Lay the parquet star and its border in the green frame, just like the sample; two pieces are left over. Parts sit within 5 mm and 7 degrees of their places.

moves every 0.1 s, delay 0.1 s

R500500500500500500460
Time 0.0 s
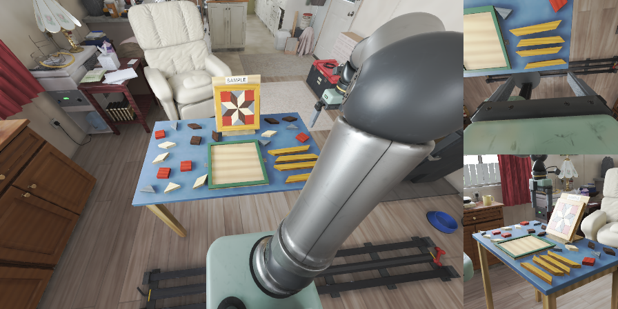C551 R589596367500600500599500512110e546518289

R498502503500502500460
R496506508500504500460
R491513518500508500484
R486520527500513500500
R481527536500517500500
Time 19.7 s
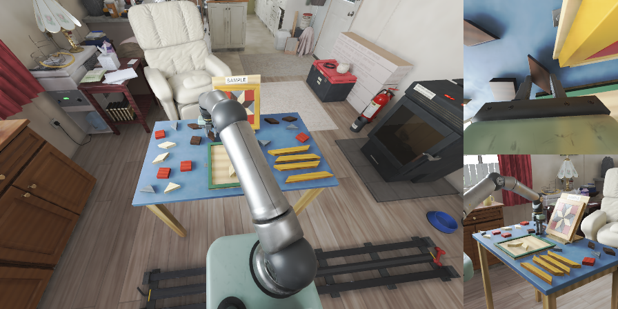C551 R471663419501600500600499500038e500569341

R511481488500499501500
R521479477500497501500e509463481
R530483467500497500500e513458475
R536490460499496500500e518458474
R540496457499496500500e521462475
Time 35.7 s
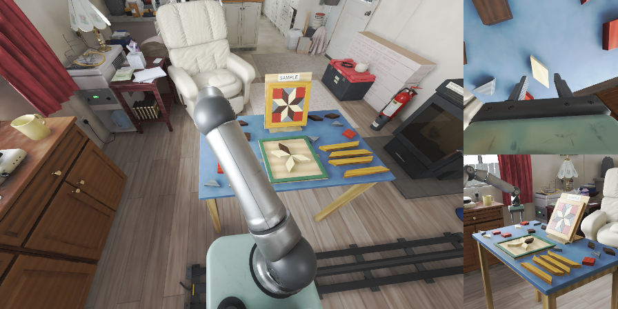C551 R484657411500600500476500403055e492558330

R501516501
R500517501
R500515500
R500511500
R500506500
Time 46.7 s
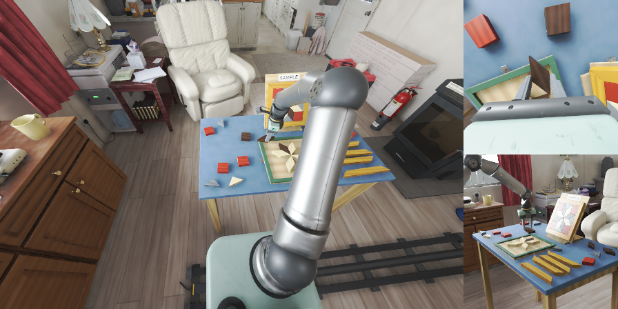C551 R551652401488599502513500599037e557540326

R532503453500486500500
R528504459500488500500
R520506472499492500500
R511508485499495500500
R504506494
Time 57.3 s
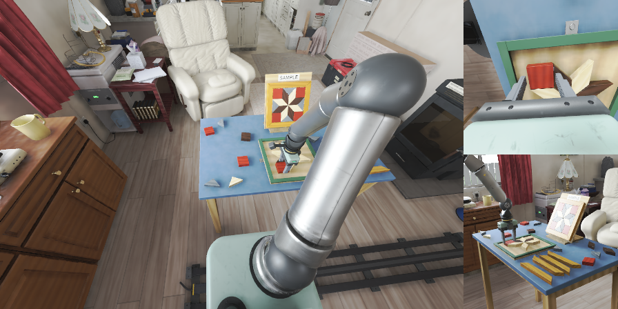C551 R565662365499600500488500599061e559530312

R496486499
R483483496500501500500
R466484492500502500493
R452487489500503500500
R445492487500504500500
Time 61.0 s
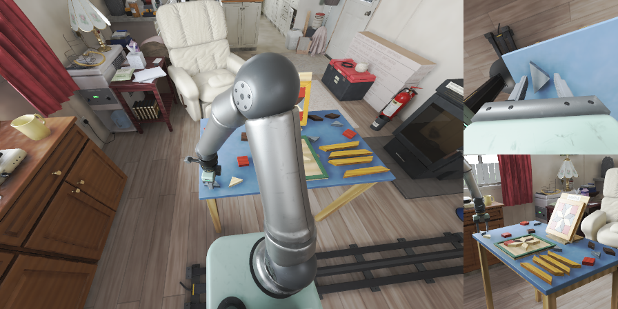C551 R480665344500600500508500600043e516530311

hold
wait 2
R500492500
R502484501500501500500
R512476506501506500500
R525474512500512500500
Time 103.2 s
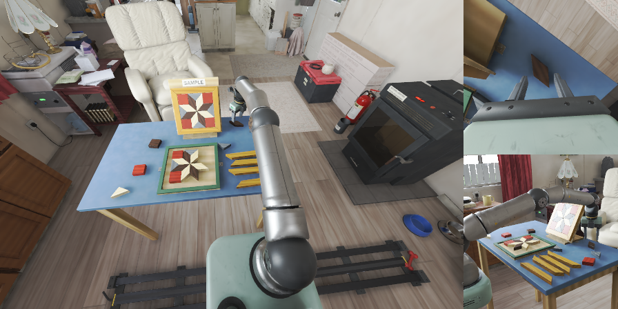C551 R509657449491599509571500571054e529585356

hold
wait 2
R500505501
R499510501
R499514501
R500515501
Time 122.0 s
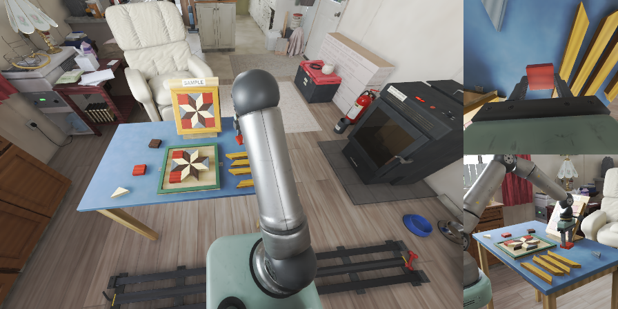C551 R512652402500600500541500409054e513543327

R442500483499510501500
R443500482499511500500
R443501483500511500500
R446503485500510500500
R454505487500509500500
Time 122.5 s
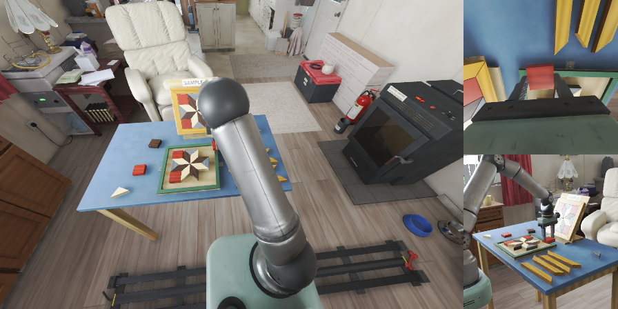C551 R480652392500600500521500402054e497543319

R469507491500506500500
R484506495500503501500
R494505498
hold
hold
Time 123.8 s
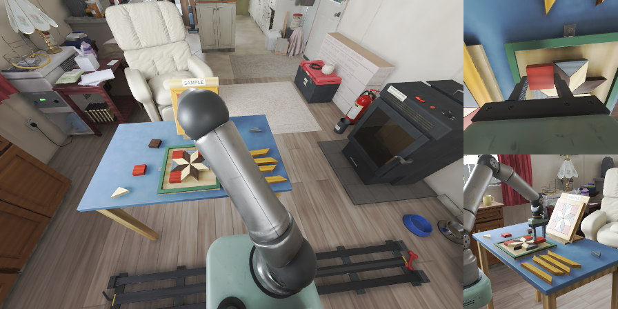C551 R465657387501600500512500401054e489547316

R499509499
R498509499
R498507498
R499504498
hold
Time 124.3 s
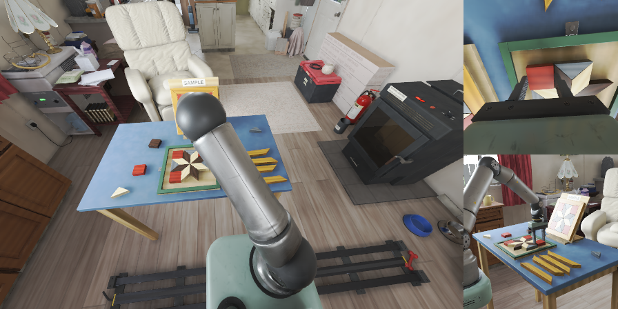C551 R464661387501600500512500401054e487549317

R500501500500500500510
R500500501500500500507
hold
R500500500
hold
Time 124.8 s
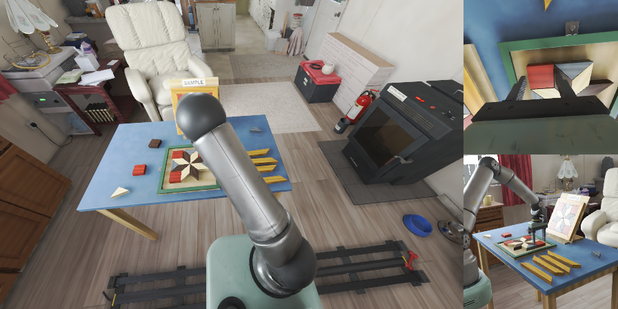C551 R464662387501600500512500401061e487549318

hold
R500493500
R503486502
R516482510500501500500
R530484520500503500493
R541488527500504500500
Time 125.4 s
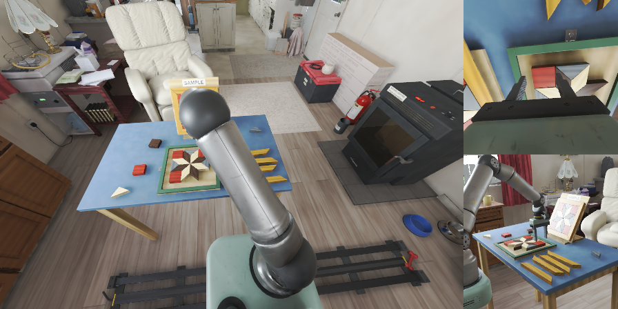C551 R469656390501600500510500401057e490547317

R547492531500504500500
R550496533500504500500
R550499533500504500500
R550500533500505500500
R550500534500505501500
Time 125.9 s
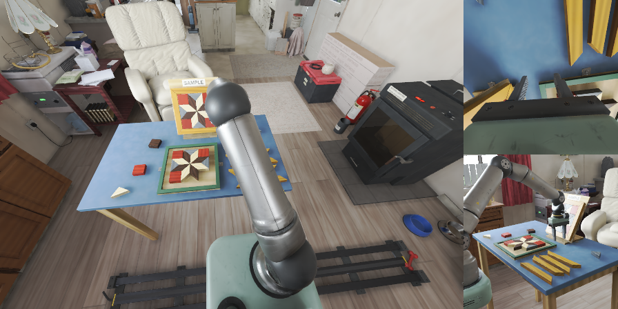C551 R495653407501600500502500400054e500549327

R550500533500504500500
R550501533500504500500
R549501533501504500500
R549502532501504500500
R544504529500504500500
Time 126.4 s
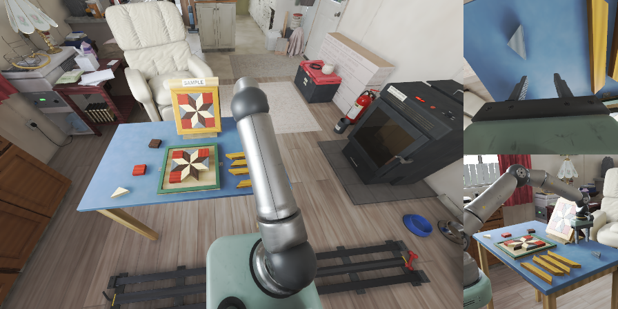C551 R522653426501600500494500400054e514559341

R539507526500504500500
R527508518
R515507510501501500500
R506504504
hold
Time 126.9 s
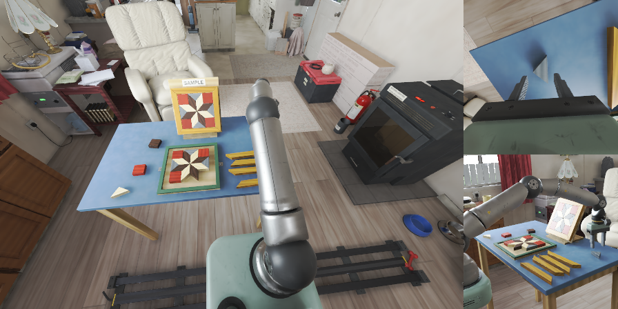C551 R537657437500600500489500401054e525571351

hold
hold
hold
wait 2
R500505501
R500510501
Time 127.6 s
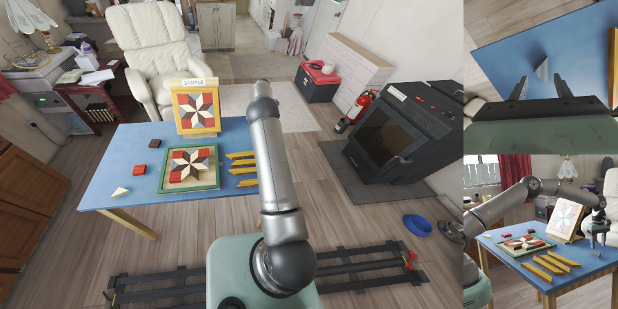C551 R538657437500600501489501401054e525571351

R500514500499501500500
R500514500
R500513500
R500510500
R499505500
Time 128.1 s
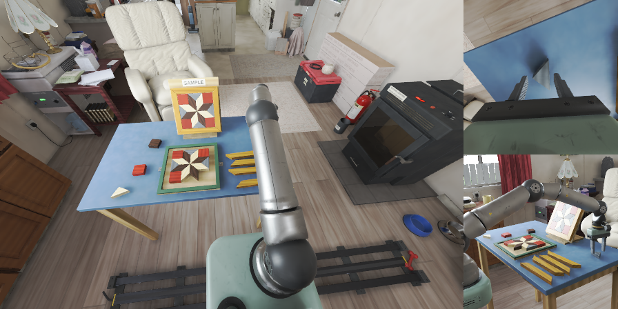C551 R538664437501600500488500401054e525575352

R500502500
R500501500
R500500500500500501480
R500500500
hold
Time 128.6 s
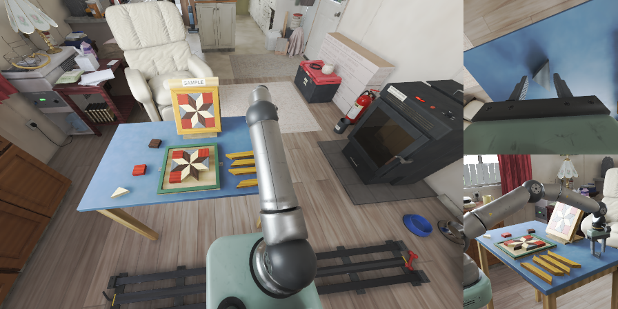C551 R538665437500600500488500401039e525576353

hold
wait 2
R500493500
R498486499
R492477492500499500500
R483473483e483470483
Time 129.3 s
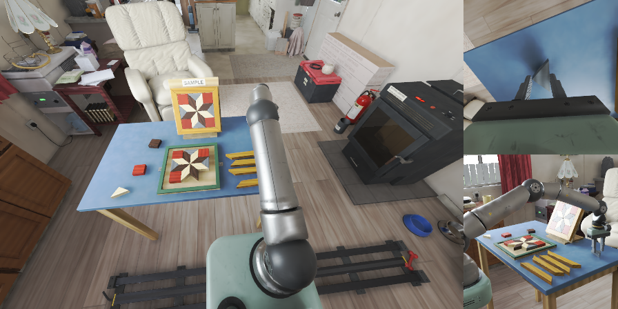C551 R537662437500600500488500401037e525574352

R472477472500498499500
R463486463500497499500
R460494458500497500500
R459497458500497500500
R458499458499496500500
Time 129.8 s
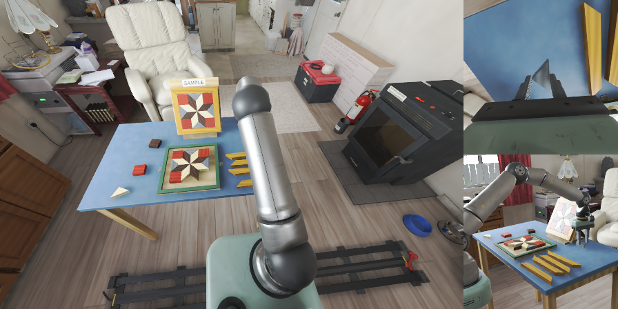C551 R522652420500600501493501400037e514555338

R458500458499496500500
R459501458499497500500
R458500458499497500500
R458500458500497500500
R459500458500497500500
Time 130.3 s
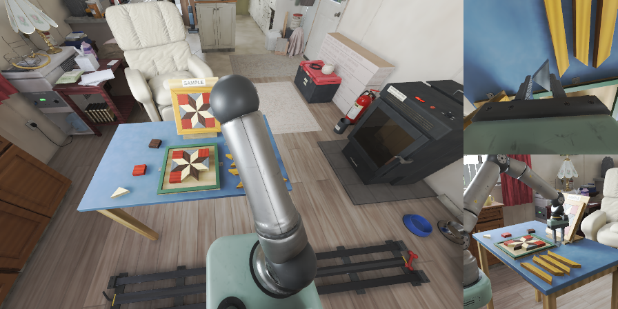C551 R499652397500600500499500400037e503543322

R459500459500497500500
R459500459499497500500
R458500458499497500500
R458500458500497500500
R458500458500497500500
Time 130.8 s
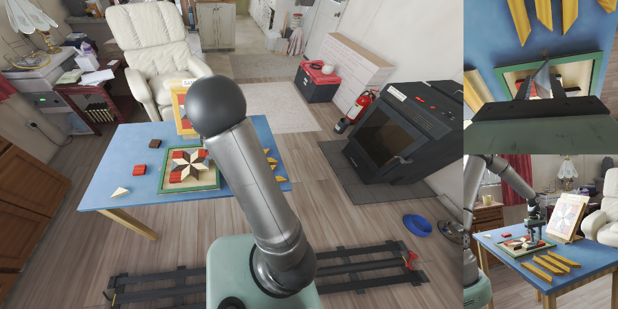C551 R476652373500600500505500400037e496536306

R459502459500496500500
R463503463
R469504468499498500500
R479507479499498501500
R488508489
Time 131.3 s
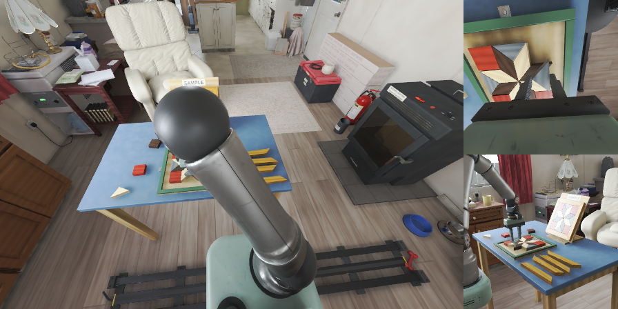C551 R456653352501600500511500401037e489534294

R496505495500500500500
R499501498
hold
hold
hold
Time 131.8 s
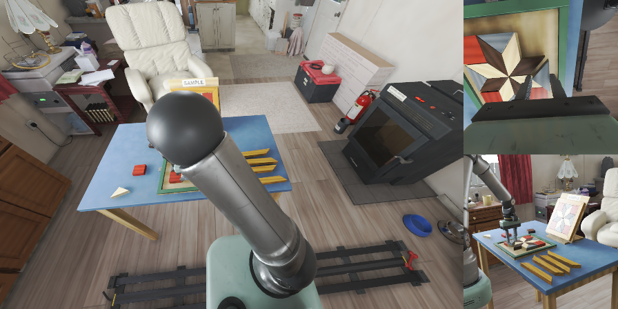C551 R453656348500600500511500401037e488534293

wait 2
R500502501
R499505501500500499500
R499508501
R500509500
R500509501
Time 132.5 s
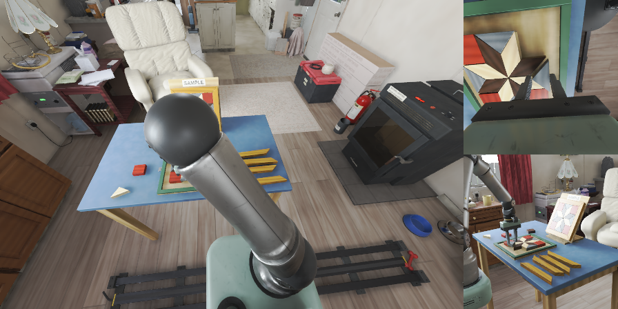C551 R452658349501600500512500401037e486536294

R499509502
R499507502
R500505502
hold
R500501500500500500510
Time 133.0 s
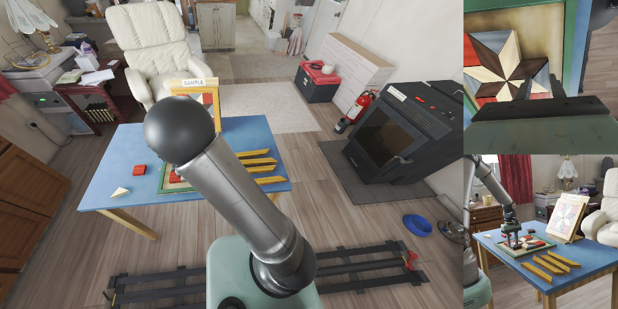C551 R452662350501600500512500401037e484538296

R500500500500500500507
hold
hold
hold
hold
R500494500
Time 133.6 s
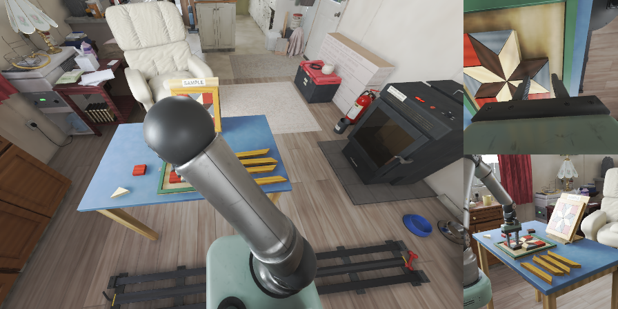C551 R452662350501600500512500401044e484538296

R503487500
R516483502
R532484505
R545487508
R553492509500499500500
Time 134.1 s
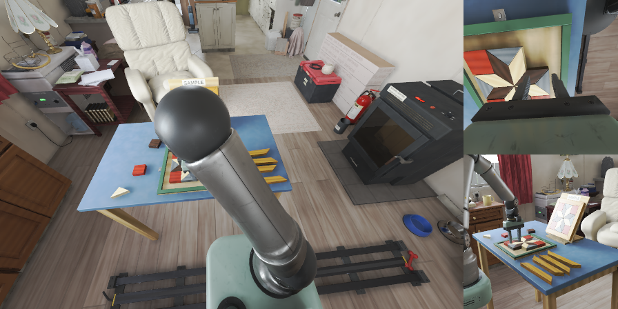C551 R462655351501600500512500401044e490533295

R556496509
R557498509
R556500509500500500500
R557500509
R557501509
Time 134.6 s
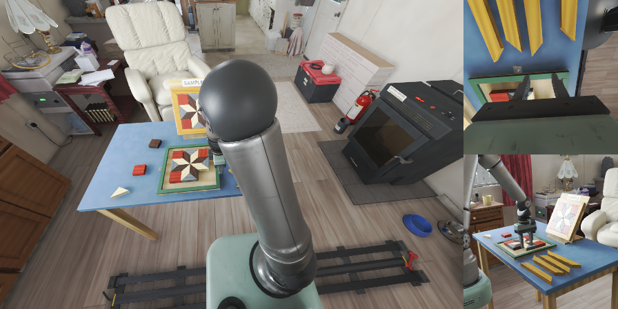C551 R493653357500600500512500401044e505527298

R556502508
R550504508500500500500
R542506507
R529508504
R516507503
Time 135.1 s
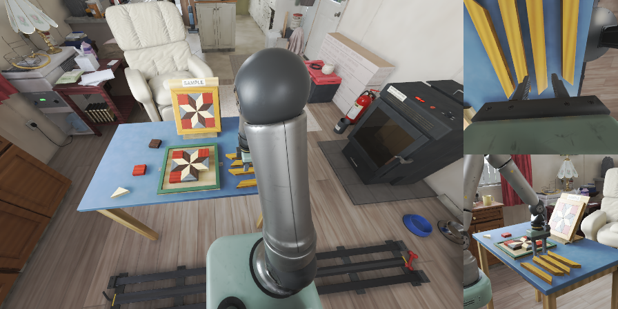C551 R519655361500600500512500401044e516526304

R507504502
hold
hold
hold
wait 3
R500505499
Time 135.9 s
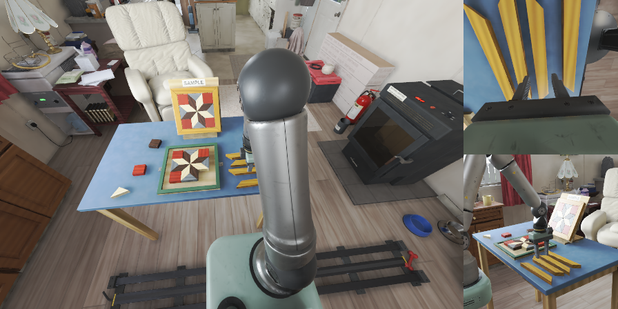C551 R522657362500600500512500401044e517527306

R500510499
R499514500
R499515500
R500513499
R500509500
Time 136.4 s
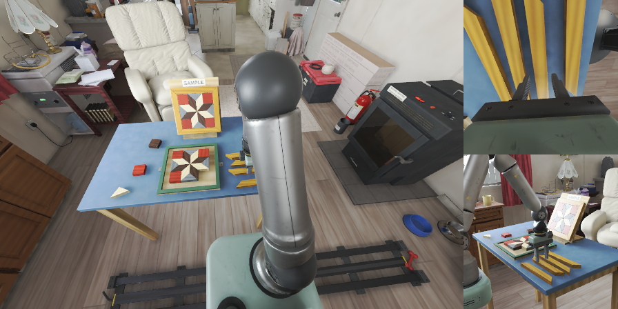C551 R522663362500600500513500401044e516529310

R500505500
R500503500
hold
hold
R500500500500499500477
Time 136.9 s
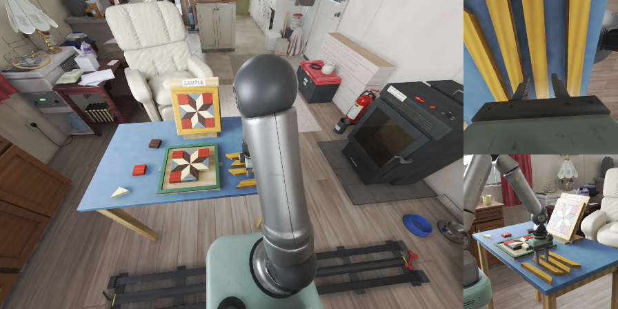C551 R522665362500600500513500401044e516531312

hold
hold
hold
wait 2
R500492500
R498484500
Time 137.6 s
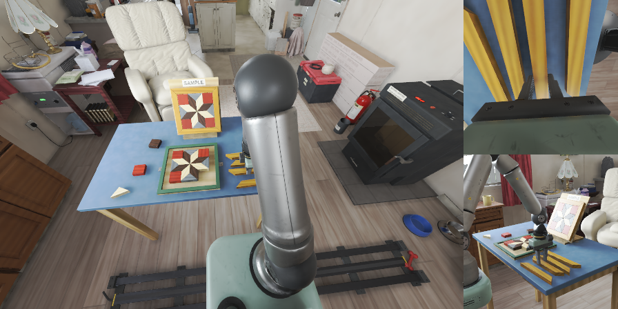C551 R522665361500600500513500401029e516531312

R488477500500495500500
R474474500500488500500
R458478499500481500500
R445487498500476500500
R440494498500473500500
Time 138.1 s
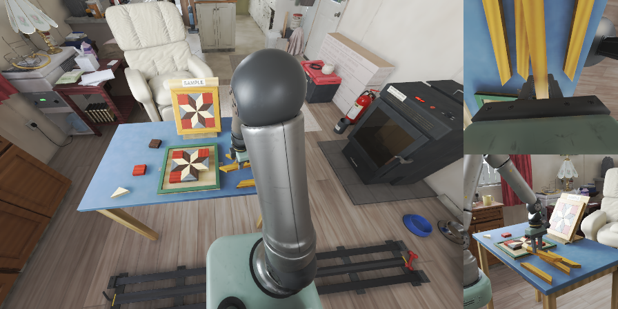C551 R508653361500600500535500406029e515526303

R439498498500473500500
R439499499500473500500
R439500499500473501500
R440500498500473501500
R440500498500473500500
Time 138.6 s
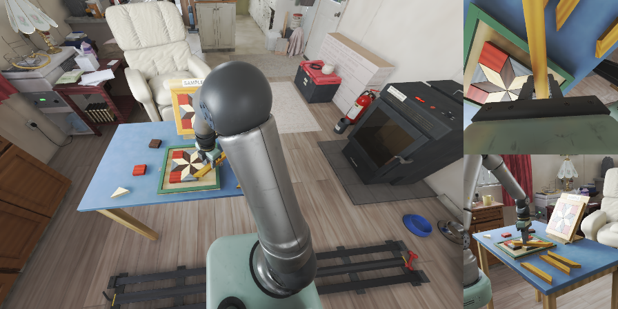C551 R474653360500600500577500436029e504529302

R439500498500473500500
R439500499500473500500
R440500499500473501500
R441501498500474501500
R446503499501476500500
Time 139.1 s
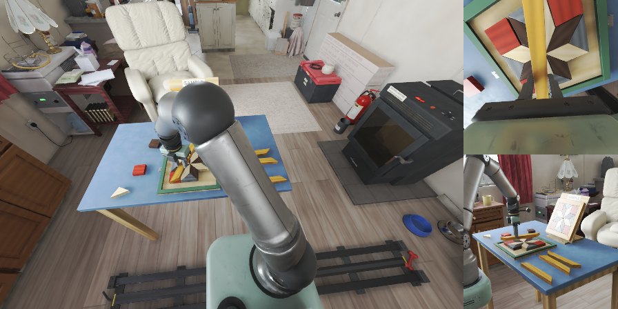C551 R441653358500600500599500483029e492538306

R452505499501479500500
R468506499500486501500
R483507500500492501500
R494504500
R498501500
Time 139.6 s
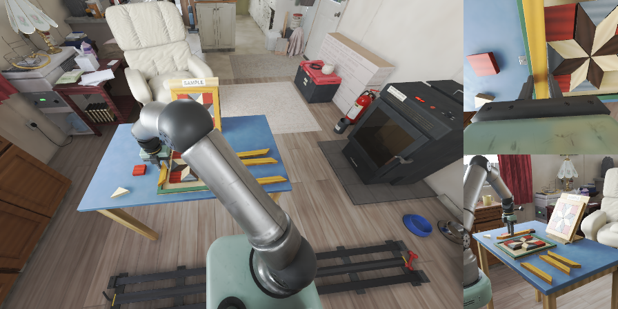C551 R422656358500600500599500512029e482548309

R500500500500500500500
hold
R501500500
R501499500
hold
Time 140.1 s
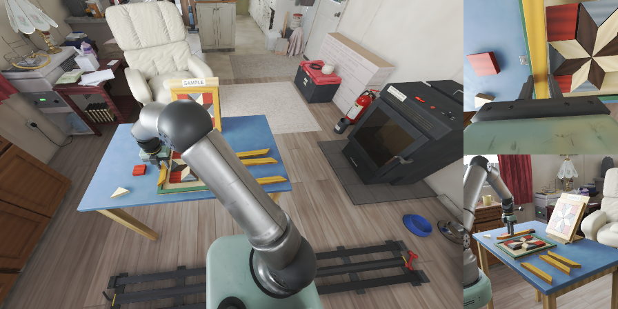C551 R422656358500600500599500512029e481548310

hold
R501502500
R501505500
R501507500
R501508500
R503506500
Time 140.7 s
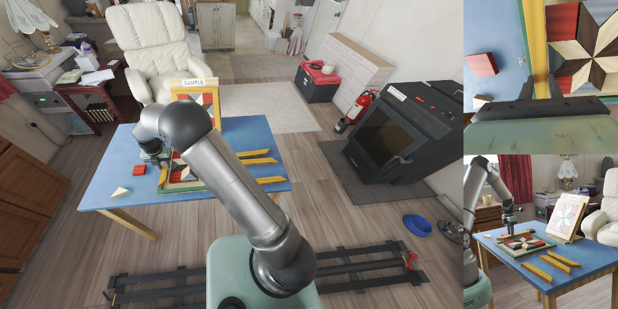C551 R423658358500600500599500512029e481549310

R505503501
R503501501
R501502500
R500504500
R500505500
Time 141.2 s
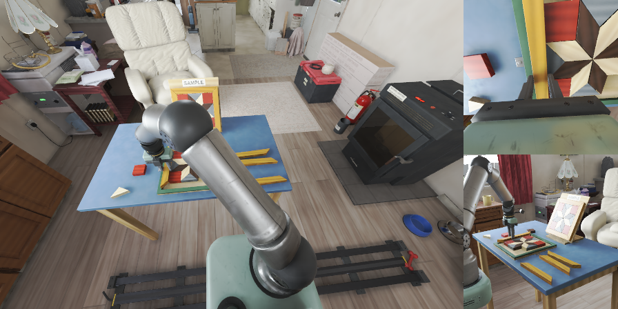C551 R424660358500600500599500512029e481549310

R500504500
R500503500
hold
R500500500
hold
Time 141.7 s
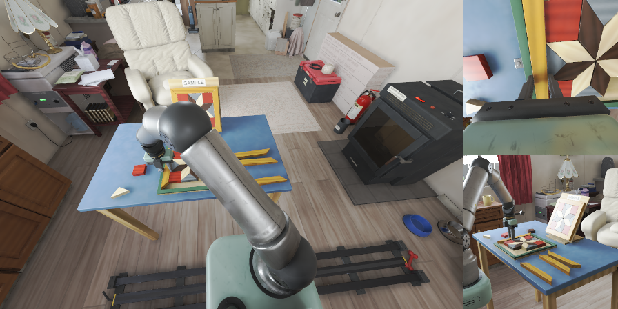C551 R424662358500600500599500512029e481550311

hold
R500500500500500500510
R500500500500500500507
hold
hold
hold
